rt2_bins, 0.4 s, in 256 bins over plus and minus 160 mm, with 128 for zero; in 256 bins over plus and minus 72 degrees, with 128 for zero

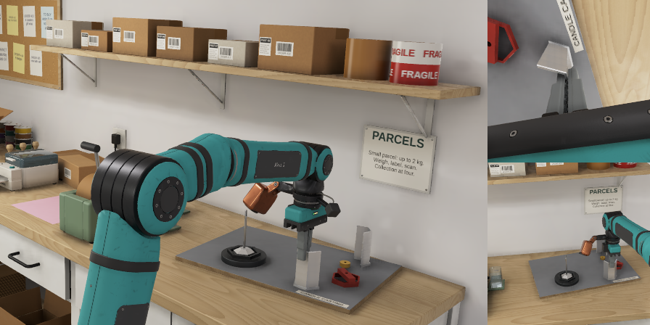R 755 62 957, 0 1 -100, -100 2 0, 2. Camera -398 -683 1471, 76 62 -22, 64 -77 5

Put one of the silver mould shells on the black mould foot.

0 128 131 139 128 128 131 254
